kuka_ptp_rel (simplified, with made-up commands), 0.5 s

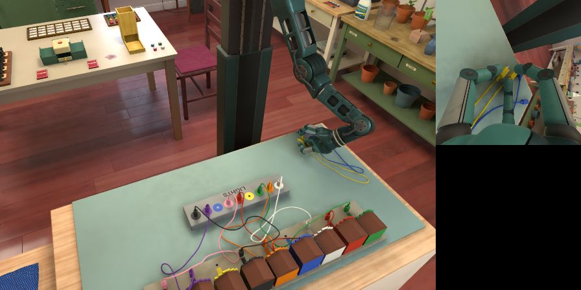R joints -14 30 48 -32 -109 -132, 357 27 889, -80 -11 -59, -41 82 40, 25, tips 0 -21 152, 18 10 152, -18 10 152. Torso joints 789. Base. Camera 1037 -615 1708, -66 28 -70, 39 92 0

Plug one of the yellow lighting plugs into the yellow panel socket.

PTP_REL {A1 0.07, A2 2.21, A3 -7.26, A4 0.90, A5 2.85, A6 2.46}
GRIP(25.2)
